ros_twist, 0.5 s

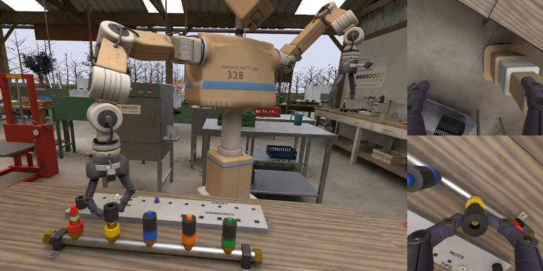R 333 -576 967, 0 -1 -100, 2 -100 0, 29, tips 0 -24 146, 0 22 146. L 303 359 1261, 0 0 -100, 0 -100 0, 126, tips 0 75 146, 0 -74 147. Base. Camera 848 -580 1275, -87 44 -23, 44 90 4

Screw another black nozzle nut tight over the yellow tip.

right_twist: {linear: {x: 0.000, y: 0.000, z: -0.018}, angular: {x: 0.00, y: 0.00, z: 0.00}}
right_gripper: {position: 0.014}
right_thumb: {thumb_x: 0.000, thumb_y: 0.000, thumb_z: 0.000}
right_index: {index_x: 0.000, index_y: 0.000, index_z: 0.000}
left_twist: {linear: {x: 0.000, y: 0.001, z: 0.000}, angular: {x: 0.00, y: 0.00, z: 0.00}}
left_gripper: {position: 0.126}
left_thumb: {thumb_x: 0.000, thumb_y: 0.000, thumb_z: 0.000}
left_index: {index_x: 0.000, index_y: 0.000, index_z: 0.000}
cmd_vel: {linear: {x: 0.000, y: 0.000}, angular: {z: 0.000}}
